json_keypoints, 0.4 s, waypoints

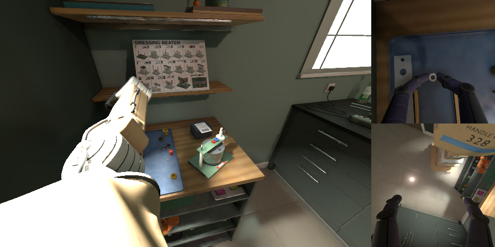R 255 -202 426, 0 0 -100, 0 100 0, 126, tips 0 -74 146, 0 74 147. L 107 836 47, 11 33 -94, 95 -32 0, 10, tips 0 13 145, 0 -14 146. Base. Head 61 31. Camera 60 83 567, 42 75 -52, 87 -49 0
{"right": {"points": [255.4, -202.0, 546.2, 255.1, -275.2, 426.3, 255.3, -129.1, 426.1], "thumb": [0.0, -74.4, 146.1], "index": [0.0, 73.7, 146.7]}, "left": {"points": [93.6, 796.1, 159.5, 121.2, 830.7, 46.9, 92.5, 840.5, 47.0], "thumb": [0.0, 13.2, 145.3], "index": [0.0, -13.7, 146.1]}, "base": [0.0, 0.0, 0.000], "head": [1.060, 0.543]}

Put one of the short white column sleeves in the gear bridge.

{"right": {"points": [255.9, -202.9, 545.9, 255.7, -275.9, 425.9, 255.8, -129.8, 426.0], "index": [0.0, 73.6, 146.8]}, "left": {"points": [183.3, 719.3, 224.9, 213.0, 748.2, 111.8, 196.2, 759.0, 111.9], "thumb": [0.0, 4.0, 141.3], "index": [0.0, 0.6, 140.1]}, "base": [0.1, -0.2, 0.000], "head": [1.060, 0.540]}
